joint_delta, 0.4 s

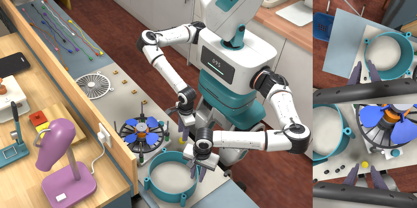R joints 104 2 -111 103 -80 68 -66, 347 44 69, 0 0 -100, -32 -95 0, 45. L joints 107 53 -111 101 -81 81 -107, 466 279 119, 0 0 -100, 47 -89 0, 26. Torso joints 342. Base. Camera 1010 739 1272, -41 -56 -72, -81 58 1

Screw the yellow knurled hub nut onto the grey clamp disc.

R493498494499492494507500 B500500500
